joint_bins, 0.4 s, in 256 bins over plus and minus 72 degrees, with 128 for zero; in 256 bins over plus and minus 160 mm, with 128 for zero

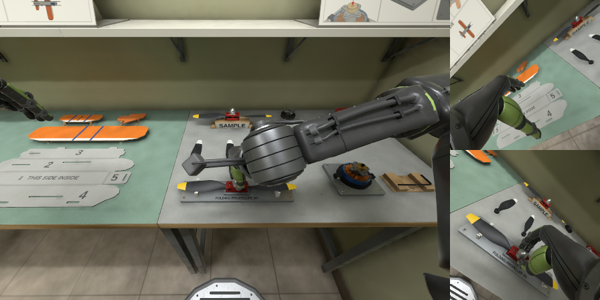R joints 113 27 -93 135 73 -89 103, 351 -32 54, 1 0 -100, 99 12 1, 18, tips 14 30 124, 24 64 125, 6 63 125, -10 42 56, -22 42 51. L joints 119 84 -66 119 97 -105 36, 333 369 219, 0 0 -100, -100 0 0, 96, tips 15 12 123, 21 -106 124, 4 -106 125, -13 -107 122, -28 -104 102. Torso joints 268. Base. Head 0 43. Camera 103 1 392, 73 0 -68, 0 -100 0

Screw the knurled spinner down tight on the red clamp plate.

144 101 114 104 166 111 196 8 128 128 128 128 128 128 128 128 128 128 128 128 128 128 128 128 128 128 128 128 128 128 255 128 128 128 128 128 128 128 128 128 128 128 128 128 128 128 127 128 128 128 128 128
